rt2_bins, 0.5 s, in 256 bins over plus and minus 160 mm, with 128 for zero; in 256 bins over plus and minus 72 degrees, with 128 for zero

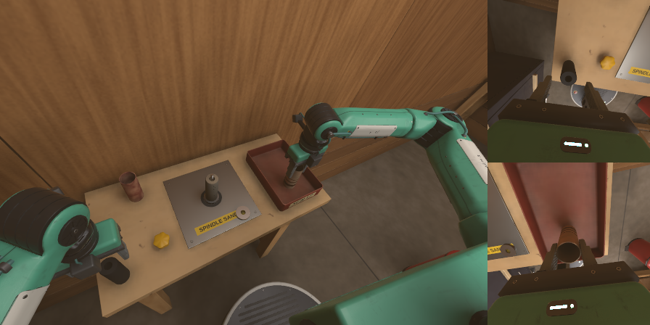R 491 -59 96, 1 -1 -100, 20 -98 1, 42. L 342 469 129, 1 0 -100, 20 -98 0, 68. Base. Camera 161 296 638, 57 -28 -77, -29 -95 13

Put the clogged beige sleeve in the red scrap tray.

0 128 128 118 128 128 128 108 128 128 128 128 128 128 98 128 128 128
